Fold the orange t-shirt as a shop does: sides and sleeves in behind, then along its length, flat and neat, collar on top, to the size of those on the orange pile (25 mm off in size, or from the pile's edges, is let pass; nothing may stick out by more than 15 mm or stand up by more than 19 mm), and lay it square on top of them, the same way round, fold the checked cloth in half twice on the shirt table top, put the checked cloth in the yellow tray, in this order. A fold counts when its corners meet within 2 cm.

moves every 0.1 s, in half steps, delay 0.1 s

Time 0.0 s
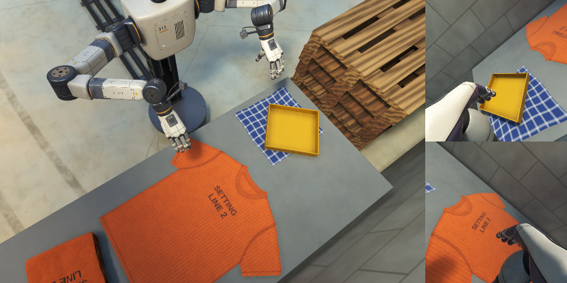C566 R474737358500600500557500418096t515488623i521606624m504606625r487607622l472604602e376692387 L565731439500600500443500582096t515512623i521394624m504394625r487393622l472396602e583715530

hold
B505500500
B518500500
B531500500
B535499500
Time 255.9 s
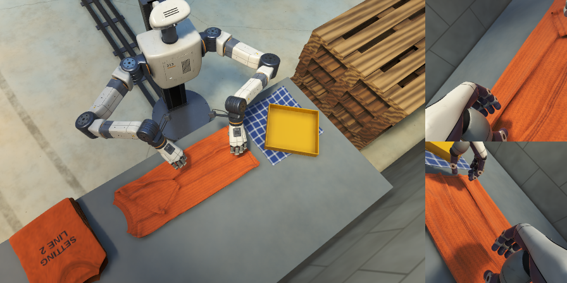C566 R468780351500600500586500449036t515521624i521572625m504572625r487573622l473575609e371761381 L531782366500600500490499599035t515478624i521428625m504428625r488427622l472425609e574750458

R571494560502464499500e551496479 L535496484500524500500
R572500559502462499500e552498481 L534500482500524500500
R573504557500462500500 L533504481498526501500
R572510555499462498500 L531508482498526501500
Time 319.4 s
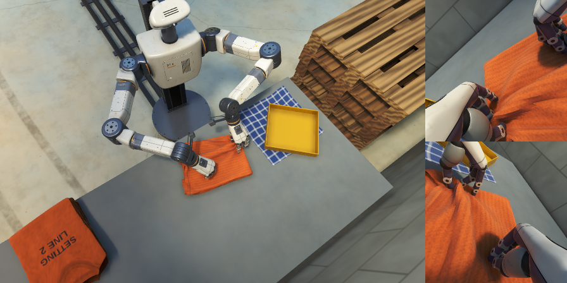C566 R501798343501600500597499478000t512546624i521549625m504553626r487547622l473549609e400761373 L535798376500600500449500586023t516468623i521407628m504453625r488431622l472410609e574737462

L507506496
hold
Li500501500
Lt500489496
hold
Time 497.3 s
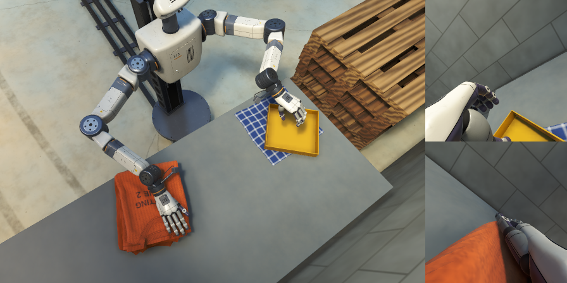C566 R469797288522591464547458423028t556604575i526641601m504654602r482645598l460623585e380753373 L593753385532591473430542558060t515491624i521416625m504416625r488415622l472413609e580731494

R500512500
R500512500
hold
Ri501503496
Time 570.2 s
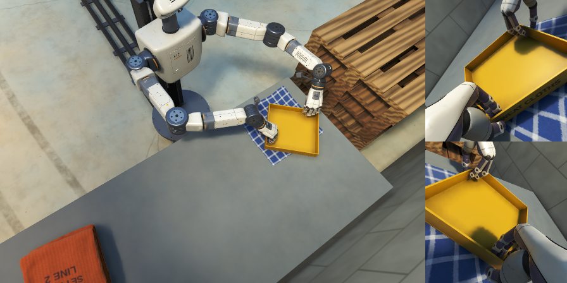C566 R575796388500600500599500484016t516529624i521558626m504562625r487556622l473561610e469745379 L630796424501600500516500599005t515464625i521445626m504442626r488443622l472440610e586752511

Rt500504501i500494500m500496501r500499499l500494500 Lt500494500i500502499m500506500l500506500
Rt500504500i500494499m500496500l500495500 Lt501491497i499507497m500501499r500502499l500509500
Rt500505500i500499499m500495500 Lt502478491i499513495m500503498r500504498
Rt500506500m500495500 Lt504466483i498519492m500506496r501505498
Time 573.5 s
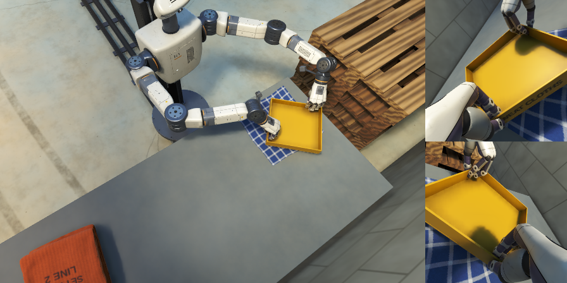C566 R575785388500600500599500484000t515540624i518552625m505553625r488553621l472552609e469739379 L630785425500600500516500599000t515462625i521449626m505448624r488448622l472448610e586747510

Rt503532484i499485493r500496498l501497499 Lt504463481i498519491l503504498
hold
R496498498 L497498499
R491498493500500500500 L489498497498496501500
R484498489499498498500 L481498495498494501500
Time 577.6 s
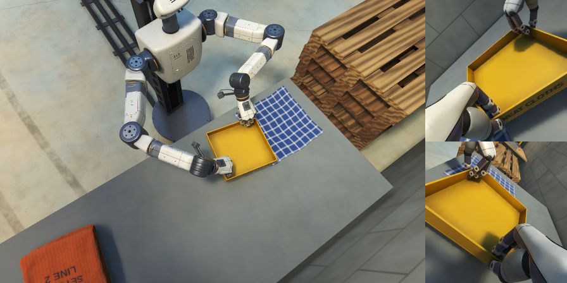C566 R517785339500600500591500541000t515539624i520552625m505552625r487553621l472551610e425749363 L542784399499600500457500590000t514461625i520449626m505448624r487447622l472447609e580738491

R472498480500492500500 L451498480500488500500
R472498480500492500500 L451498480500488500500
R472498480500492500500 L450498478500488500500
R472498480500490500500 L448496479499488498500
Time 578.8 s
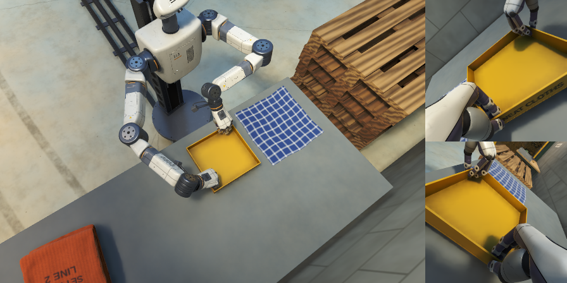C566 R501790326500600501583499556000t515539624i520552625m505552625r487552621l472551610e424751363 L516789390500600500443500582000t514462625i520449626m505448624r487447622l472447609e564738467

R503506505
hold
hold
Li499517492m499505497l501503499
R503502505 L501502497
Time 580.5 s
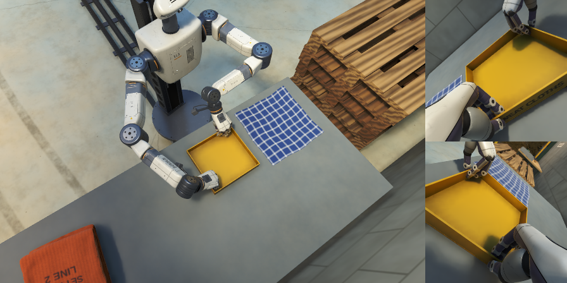C566 R502796326500600500582500557000t515539624i520552625m505552625r487552621l472551609e424753363 L516796390499600500443500582000t516462625i527449626m504448624r488448622l473448609e564742467

R502504503 Li496517493r501505498
hold
hold
R500500500500502500500 L500498500500498500500i501518492
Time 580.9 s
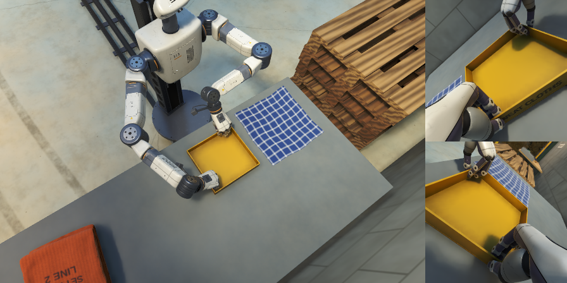C566 R502796326501600499582500557000t515539624i520552625m505552625r487552621l472551609e424753363 L516796390500600500443501582000t515461625i519449626m504448624r488447622l472448609e564742466

hold
hold
Rt504532484i500486494l501497499
R500498500 L500498500
hold
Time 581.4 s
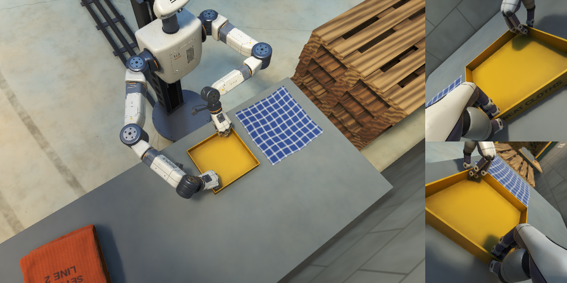C566 R502796326501600499582500557000t515539624i522552625m505552625r487552621l472551609e424753363 L516796390500600500443500582000t515461625i519449626m504447624r488447622l472448609e564742466

Ri498490495m499492496l501496499
hold
R500500500500500500500t502524490i498493497m500495497r501498499l500497499 L500500500500500500500t505473488i501513495m500504498r500504498l500502499
Rt501507498i500498500m501498500r500499500l501499499 Lt501492498i501504499m500501500r500501500l500501500
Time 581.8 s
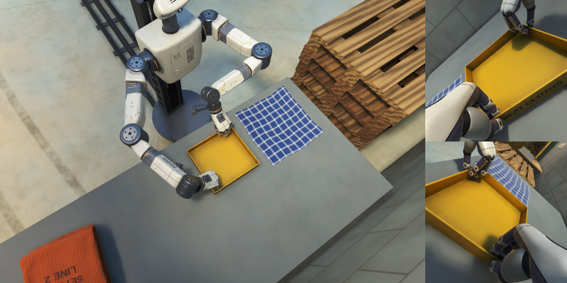C566 R502796326500600499582500557000t515539624i523552625m503552625r487552621l472551610e424753363 L516796390500600500443500582000t515461625i519448626m504447624r488447622l472448609e564742466

Rt500499500i501501500m501501500r500501500l500502500 Lt500501500i499499500m500499500r500499500l500499500
Rt500497500i501503500m501503500r500504500l500503500 Lt500503500i498497500m500496500r500496500l500498500
Rt500495500i501507500m500507500r500507500l501505500 Lt500505500i499494500m500494500r500493500l500495500
Rt500483499i500516500m501520500r500518500l500520500 Lt500517499i499476499m500482500r500483500l500481500
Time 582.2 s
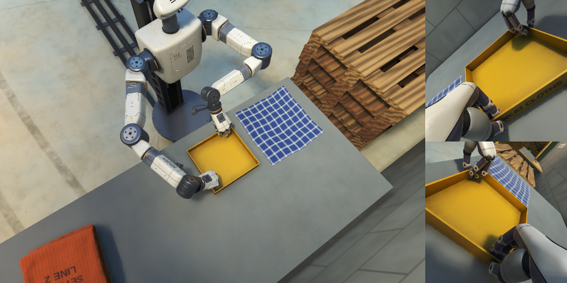C566 R502796326500600499582500557003t515536625i524554625m504554625r488555621l472553610e424753363 L516796390500600500443500582003t515465625i519448626m504445624r488445622l473446609e564742467

Rt500485500i499517500m500516500r500515501l500517500 Lt500517499i501475498m500484501r500487500l500483500
Rt500489500i498512500l500512500 Lt500511499i502482498l500488500
Rt500497500i498505500r500505500l500507499 Lt500503500i502496499r500495500l500493499
Ri498501500r500502500 Lt500499500
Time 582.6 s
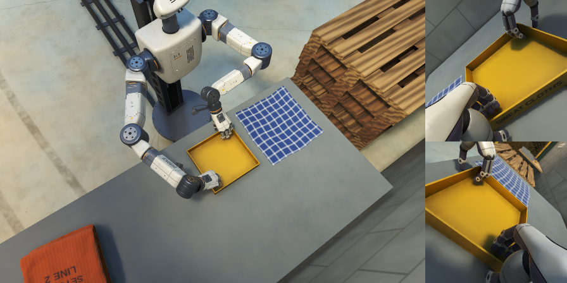C566 R502796326500600499582500557035t515521624i523571625m505571625r487570622l473570610e424753363 L516796390500600500443500582038t515480624i520425625m504429625r488431622l473429610e564742466

Lr500497500
Li500502500l500499500
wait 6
R501492502 L502492499
R502480503 L503480498
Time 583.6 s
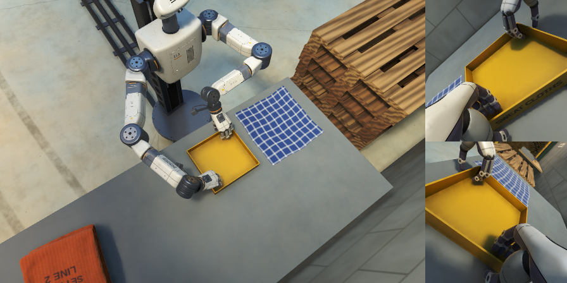C566 R502796326500600499582500557035t515521624i521572625m505571625r487572621l473574609e424753363 L516796390500600500443500582036t515479624i520428625m504428625r487428622l473426609e564742466

R503464505 L504464500
R505452504503502501500 L507450500
R513442506503508501500 L523442503
R524442509501516502500 L544440507
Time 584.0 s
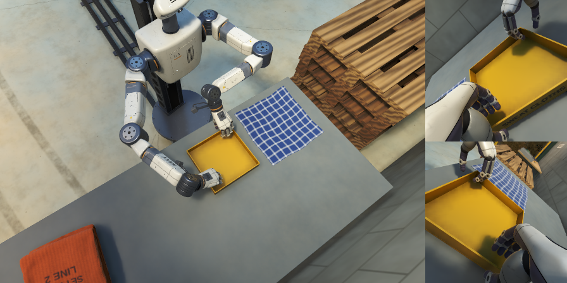C566 R503790327500600500582500557035t515521624i521572625m505571625r487572621l473574609e424751363 L517790390500600500443500582036t515479624i520428625m504428625r488428622l473426609e565739467

R535454516500522500500 L563454512e533476543
R542470519500526500500 L574470515e537484550
R544482520502530499500 L580482513e539496554
R547486521501530497500 L583486514e537500555
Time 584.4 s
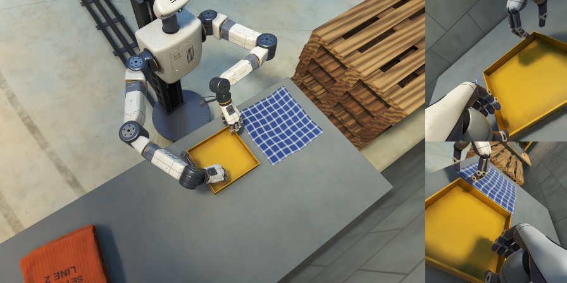C566 R509780330500600501590500545035t515521624i521572625m505571625r487572621l473574609e425747363 L528780392500600500443501582036t515479624i520428625m504428625r488428622l473426609e570735475

R546488524499530498500 L584488516e535502556
R545488522499530498500 L581488515e530498554
R545486522499530498500e509486499 L581488515497500499500
R547488521502530499500e508480502 L583488514
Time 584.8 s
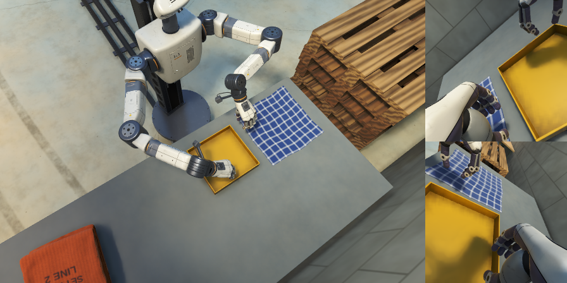C566 R518778334501600500597499524035t515521624i521572625m505571625r487572621l473574609e425746363 L545778395500600500443500582036t515479624i520428625m504428625r488428622l473426609e577735486

R548488523502530499500e513478502 L584488513
R548492523499530498500e515486503 L583492511
R550498522499530498500 L582498509
R553500522500530500500 L583500507
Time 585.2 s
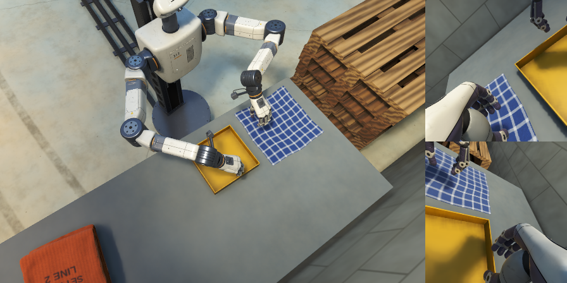C566 R528776339502600501600498503035t515521624i521572625m505571625r487572621l473574609e428742363 L561776398501600499443501582036t515479624i520428625m504428625r488428622l473426609e581735495

R555502523500530500500 L585504506499500498500
R554508524499528498500 L584508504
R555508523499528498500 L585510503
R555508523499528498500 L583508502
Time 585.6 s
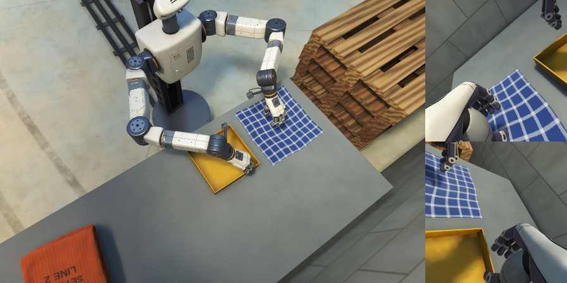C566 R539776344502600500598498482035t515521624i521572625m505571625r487572621l473574609e435740364 L579776399501600499443502582036t515479624i520428625m504428625r488428622l473426609e583738501

R555508523499530498500 L583510502497500499500
R555510523500530500500 L584510504e504508511
R555510523500528500500 L584508504e502502508
R555510523499528498500 L583508502
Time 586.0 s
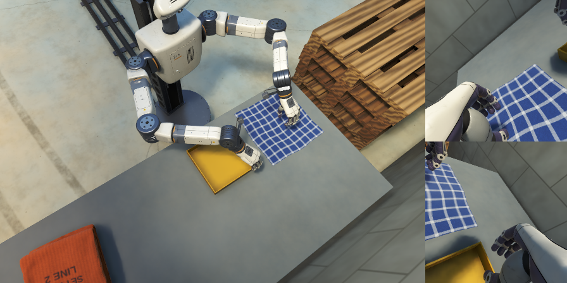C566 R550778348502600500593498462035t515521624i521572625m505571625r487572621l473574609e445738367 L596778400501600498444502583036t515479624i520428625m504428625r488428622l473426609e584740504

R553508522497530499500 L583510502499500498500
R555508523497530499500e564486530 L583510502
R556508525499528498500 L584510504
R556510525500528500500 L583508502
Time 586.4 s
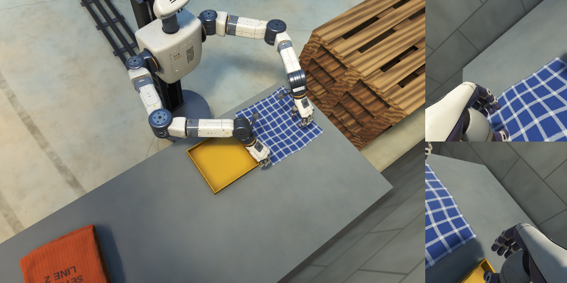C566 R562780353503600498583497444035t515521624i521572625m505571625r487572621l473574609e457736372 L613780401501600498444503583036t515479624i520428625m504428625r488428622l473426609e584742504

R554512521500528500500 L584512501
R554518521500528500500 L582518501499500498500
R551532519499526498500 L576532499
R544542516497524499500 L569540494
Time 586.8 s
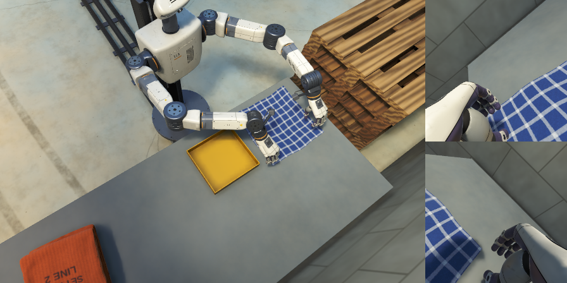C566 R573782358503600498570497429035t515521624i521572625m505571625r487572621l473574609e471736380 L630783401501600497444503583036t515479624i520428625m504428625r488428622l473426609e583744498

R535546507497520499500 L554546494499498498500
R526544505500514500500 L540544493
R518536503500510500500 L527536495
R511526503500506500500 L517526497
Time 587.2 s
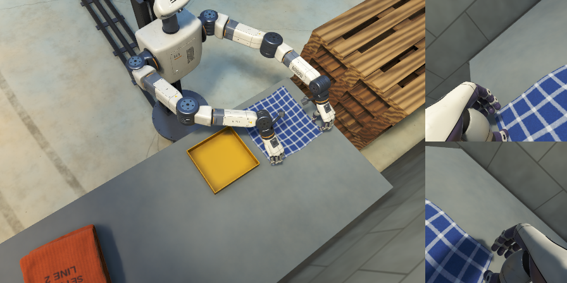C566 R580791360502600497559496420035t515521624i521572625m505571625r487572621l473574609e481741389 L641791400502600497443504582036t515479624i520428625m504428625r488428622l473426609e579748488

R504514500 L511512498
hold
R500500500 L500500500
hold
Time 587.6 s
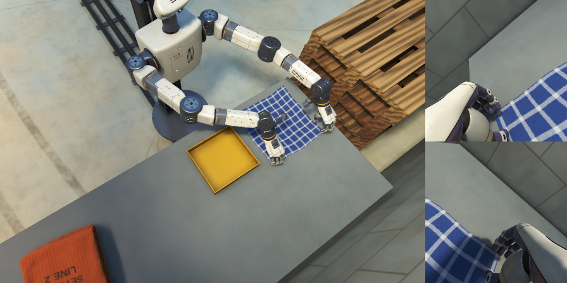C566 R582795360502600497557496418035t515521624i521572625m505571625r487572621l473574609e483744392 L644795400502600497443504582036t515479624i520428625m504428625r488428622l473426609e577749484

hold
R500506500 L500508500
R499512498 L498514501
R499518498500502500500 L499516503
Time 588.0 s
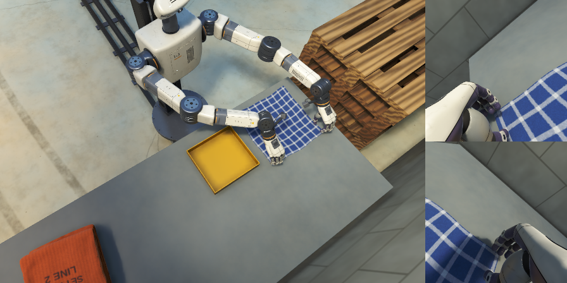C566 R582795360502600497557496418035t515521624i521572625m505571625r487572621l473574609e484744392 L644795400502600497443504582036t515479624i520428625m504428625r488428622l473426609e577750484

R499518498 L499516503
R499514498e499518498 L499514503e503506505
R501510497499500498500e499518498 L498512501499500498500e507502508
R499510498 L500508500
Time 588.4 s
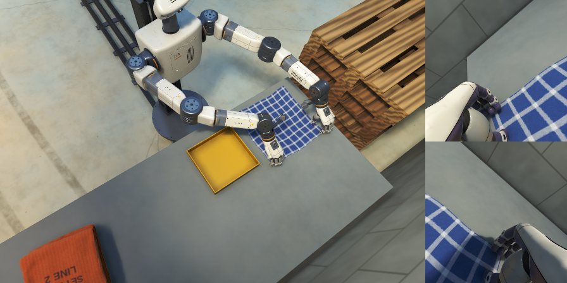C566 R582798360502600497556496418035t515521624i521572625m505571625r487572621l473574609e484746392 L644798400502600497443504582036t515479624i520428625m504428625r488428622l473426609e577751485

L500506500
R500502500
Lt500499500
R502502499
hold
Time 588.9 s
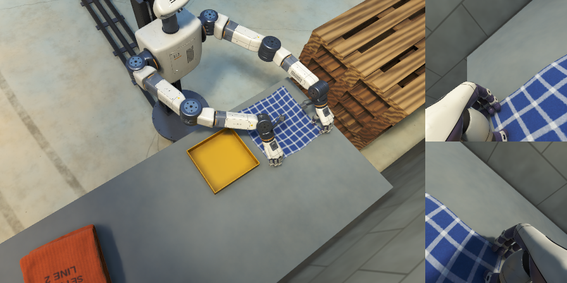C566 R582799360503600497556496418035t515522624i521572625m505571625r487572621l473574609e483748391 L644799401503600496443505582035t515478624i520428625m504428625r488428622l473426609e578751486

hold
R500504500 L500504500
Rt499500500 L500506500
R502506499
R502508499 L502508499t500500501
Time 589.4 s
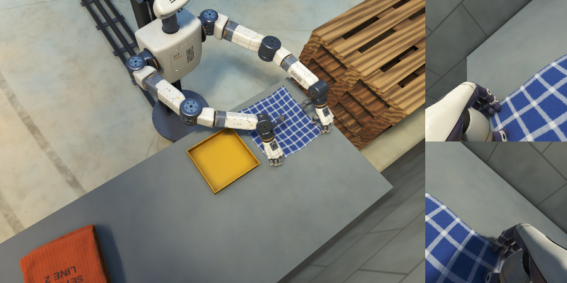C566 R582799360503600497556496418034t515522624i521572625m505571625r487572621l473574609e483748391 L643799401503600496443505582035t515478624i520428625m504428625r488428622l473426609e578752487

hold
R501508497
R501510497 L502510499
R501510497498500501500t500500501 Lt500501500
hold
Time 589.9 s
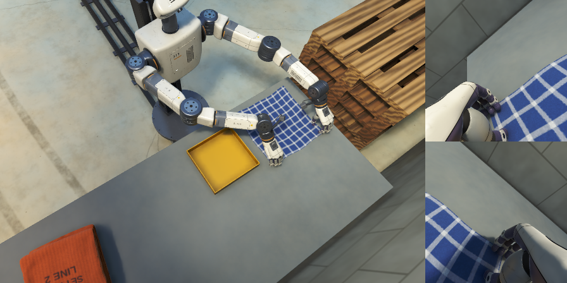C566 R582799360503600497556496418034t515522624i521572625m505571625r487572621l473574609e483748392 L643799401503600496443505582034t515477625i520428625m504428625r488428622l473426609e578752486

hold
Rt500499500 L503510498
Lt501502500
Rt499499500
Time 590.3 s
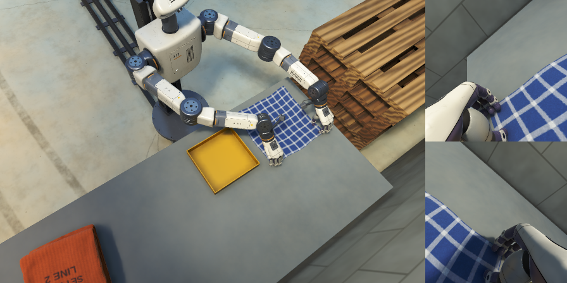C566 R582799360503600496556495418034t515522625i521572625m505571625r487572621l473574609e484748392 L643799401503600496443505582034t515477625i520428625m504428625r488428622l473426609e578752486

Rt499505500i500496500m499495500r500495500l500495500 Lt501495500i501505500m500505500r500505500l500505500
Rt500505500 Lt500496500
R501510497t500505500i500496500m500495500r500495500l500495500 Lt500495500i500505500m500505500r500505500l500505500
Rt500505500i500496500m500495500r500495500l500495500 Lt500495500i500505500m500505500r500506500l500505500
Ri500496500m500495500r500495500l500495500 Li500505500m500505500r500505500l500505500
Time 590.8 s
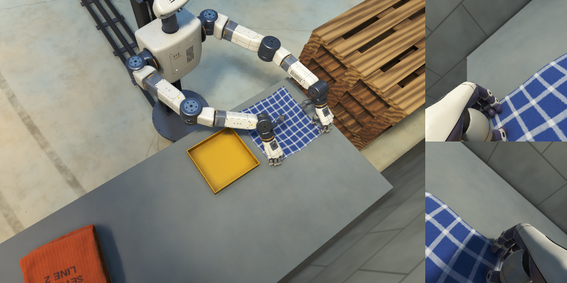C566 R582799360503600496556495418026t515526624i521568625m504567625r487567621l473570609e483748392 L643799401503600496443505582027t515475624i521433625m504433625r488432622l473430609e578752486

R502508496t500505500i500496500m500495500r500495500l500495500 Lt500496500i500505500m500505500r500506500l500505500
Rt500505500i500496500m500495500r500495500l500495500 Lt500496500i500505500m500505500r500506500l500505500
Rt500505500i500496500m500495500r500495500l500495500 Lt500495500i500505500m500505500r500506500l500505500
Rt500505500i500496500m500495500r500495500l500495500 Li500505500m500505500r500506500l500505500
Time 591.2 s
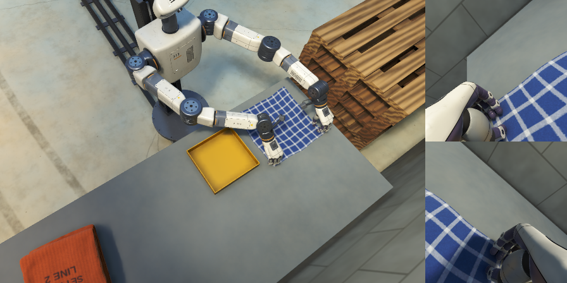C566 R582799360503600496556495418016t515530625i521563625m504561625r487562622l473564609e483748392 L643799401503600496443505582017t515471624i521439625m504439625r487439622l473436609e578752486

Rt500505500i500495500m500495500r500495500l500495500 Lt500495500i500506500m500505500r500506500l500505500
Rt500505500i500495500m500495500r500495500l500495500 Lt500495500i500506500m500505500r500506500l500505500
Rt500505500i500495500m500495500r500495500l500495500 Lt500495500i500506500m500506500r500506500l500505500
R501508497t500505500i500495500m500494500r500495500l500495500 Lt500495500i500506499m500506500r500506500l500505500
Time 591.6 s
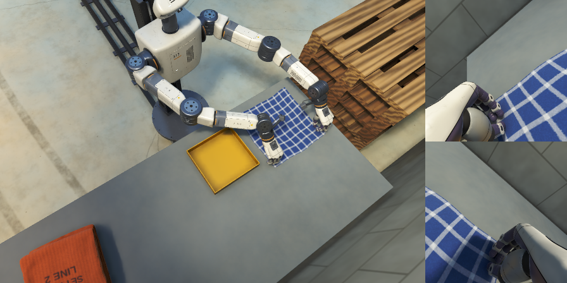C566 R582800360503600496556495418005t515536624i521558625m504555626r487555622l473558609e483748392 L643799401503600496443505582005t515465624i521445626m504445626r487446622l473442609e578752486

Rt500505500i500495500m500494500r500495500l500495500 Lt500495500i500506499m500506500r500505499l500505500
Rt500505500i500495500m500495500r500495500l500495500 L502510499t500495500m500506500l500505500
R501510497t500506500i500495500r500496500l500496500 Lt500494500l500504500
Ri500494498 Lt500492499
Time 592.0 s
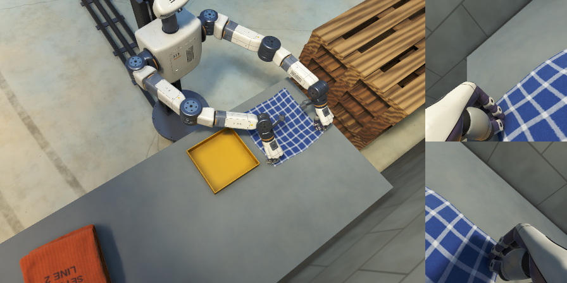C566 R582800360503600496556495418000t515541625i521553626m504549626r487549622l472552609e483748391 L643799400503600496443505582000t515462625i522451625m504451626r487453621l472448609e578752486

Rt500504499i500496499m500497499 Lt500491499
Rt500509497i499495498m501496498 Lt501493497m501503498
Rt501515495i499492497m501495497 Lt501489496i499505498m501504498
Lt502484495i499509497m501505497
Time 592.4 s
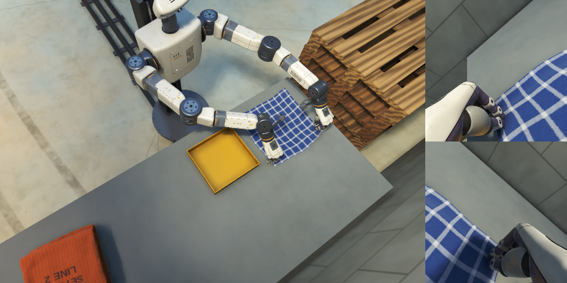C566 R582799360503600496557495418000t515542626i522551626m504547626r487547622l473549609e483748391 L643799400503600496443505582000t514460626i522450626m503452627r487453621l473451609e578752486

hold
Lm500503498
hold
hold
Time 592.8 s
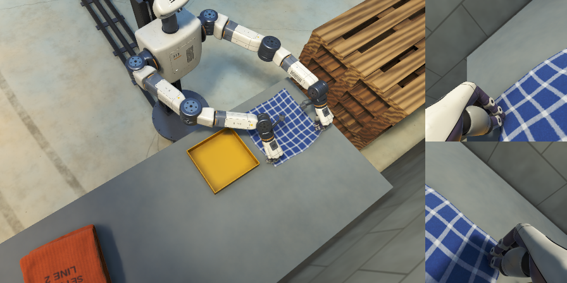C566 R582800360503600496556495418000t515544625i522551626m504547625r487547622l473549609e483748391 L643800401503600496443505582000t515456625i523450626m504454625r487453621l473451609e578752486

Lt501488496
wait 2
R502506496t501518494i498488496m500496498 L502506499t502483493i497512495m501504498
R501504497t502520493i498487495m500495498 L502504499t502481493i497513495
R502500499m500495497 L502500499
R499494498t502520492 L503494501
R500488500 L501486502t502481493
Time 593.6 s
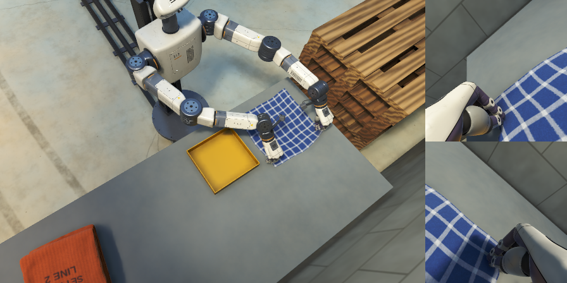C566 R582800360503600496556495418000t515545625i523550626m504547625r487547622l473549609e483748391 L643800400503600496443505582000t514455625i523450626m504454625r487453621l473451609e578752487

R498482501 L501482502
R499480503 L499480503m500504498
R500480500503500501500 L499482503501502502500
R500484500t500498500i498500500m501504500r500504500l500503500 L500484500
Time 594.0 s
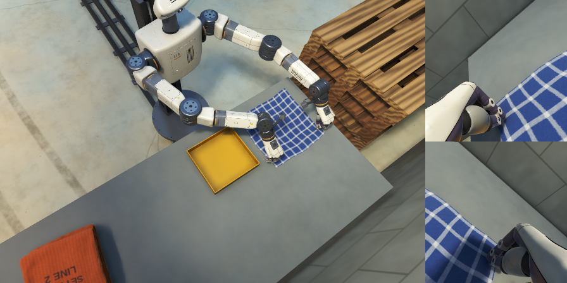C566 R581796360503600496556495418000t514545625i523550626m503546625r487547622l473549609e483746391 L643796401503600496443505582000t515455625i523450626m504454625r487453621l473451609e578750487

R500488500l500504500 L500488500t501502500i498500500m500495501r500496500l500496500
R498492501 L500490500
R498492501t500502499i499498499m500501500 L500492500m500495500l500497500
Rt501506498i499496499m500499500 L500496500t500500499m500497500
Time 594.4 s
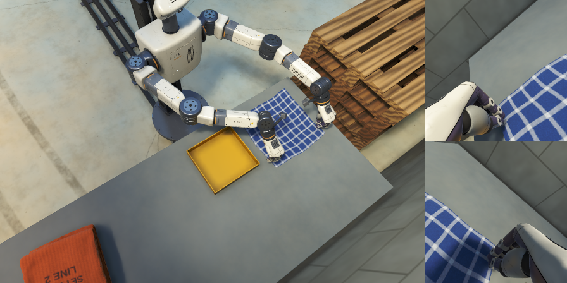C566 R581794360502600497556496418000t514542625i522552626m504550625r487551622l473553609e483745391 L643794401502600497444504583000t515457625i522448626m504452625r487450621l473448609e578749487

Rt501507497i499495498 Lt501497499i500502499m500499500
Rt501510496i499494497m500498499 Lt501493497i500504498m500501499
Rt501508497i499494498 Lt502490497i500505498m500502499
Rt502512496i499493497m500497499 Lt502491497
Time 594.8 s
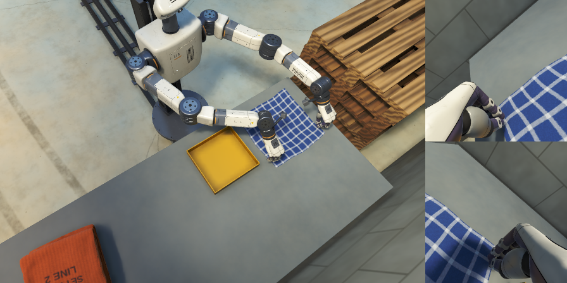C566 R581793360502600497556496417000t514543624i521552626m504550625r487551622l473553609e483745391 L643793401502600497444504583000t514458625i521450625m504450625r487449621l473447609e578749487

Rt502514495i499491497m501497499 Lt502492498i499502499
Rt502511496i499492497m501498499 Lt502494498i499501499m500501500
Rt502509497i499493498 Lt502495498
Rt502508497m500498499 Lt502492497i500502499
Rt502509497 Lt503490497i500503499m501501499
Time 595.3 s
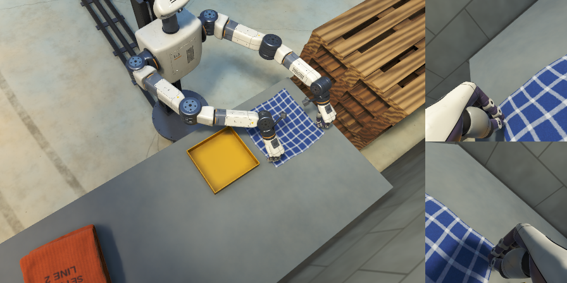C566 R581793360502600497556496417000t514544624i521552626m505550625r487551622l473553609e483745391 L643793401502600497444504583000t513459625i521451625m504450625r487449621l473447609e578749487

Rt501507498i500494498m500498499 Lt503489497
Rt501506498i500495498m500499499 Lt503491497i500502499
Lt503490497i500503499
Rt501505498i499497499
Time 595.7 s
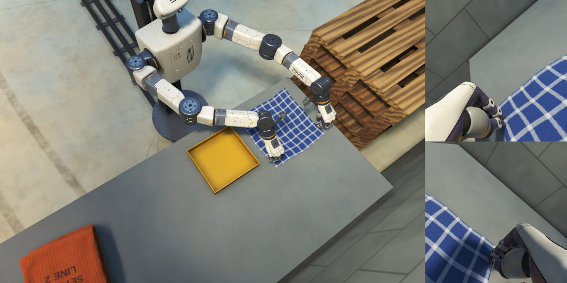C566 R581793360502600497556496418000t514543625i522550626m504550625r487551622l473553609e483745391 L643793401502600497444504583000t513458625i521451625m504450625r487449621l473447609e578749487

Rt501505498i499498499
Rt502507498 Lt502492498i499503499
Rt502511496i499495498m500498499
Rt502512496 Lt502491497
Rt502511496 Li499504498
hold
Lt502490496i499506497m500503499
